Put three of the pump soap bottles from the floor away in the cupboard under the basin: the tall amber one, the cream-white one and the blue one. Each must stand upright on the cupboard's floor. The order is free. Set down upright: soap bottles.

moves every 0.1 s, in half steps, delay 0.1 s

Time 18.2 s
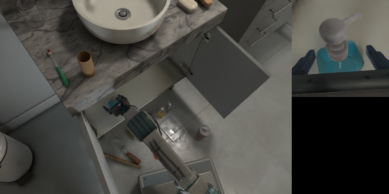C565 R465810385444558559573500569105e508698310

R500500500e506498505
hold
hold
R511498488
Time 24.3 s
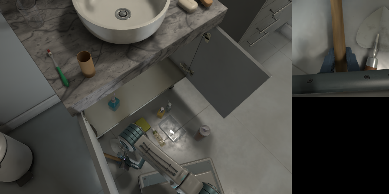C565 R475868306447583515528500596021e499732308

R446488488499480503500
R439492486501478504500
R439498486502478503500
R442502486501478502500
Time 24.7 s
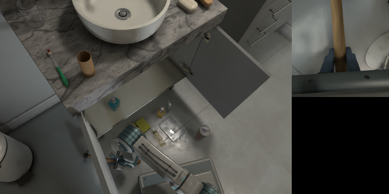C565 R463867303445583507512500599021e496731306

R452504490499482503500
R466508492499486503500
R479514495499492503500
R491514497499496503500
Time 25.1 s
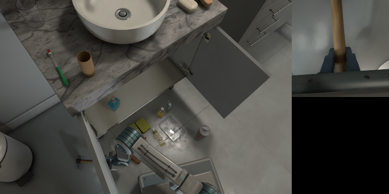C565 R455870301445583500501500600021e496733305

R497510499
R498502501501500502523
hold
R500500500
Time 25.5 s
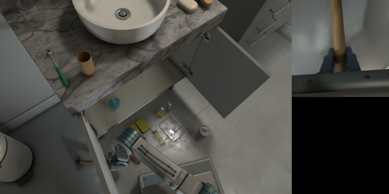C565 R454871301444583500501500600044e496735305

hold
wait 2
R514498500
R530496499499500503500
R547498502501500504500e513504515
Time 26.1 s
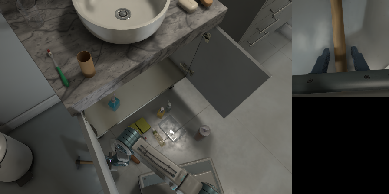C565 R456871301444583500501500600044e497734306

R559502501500500507500e519510521
R565504499500500510500e526522528
R565508499499500516500e533530533
R557508502500500522500
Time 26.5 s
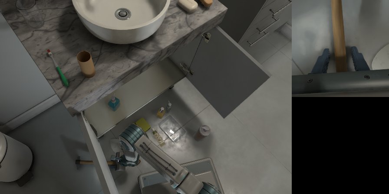C565 R470872301437578500501500600044e502738312

R547506502500500524500
R529506500500498522500
R514504500501500519500
R506502501500500514500
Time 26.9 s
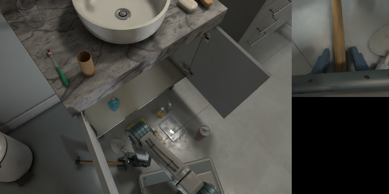C565 R477873301426568500500500600044e510748317

R502500499500500510500
hold
hold
hold
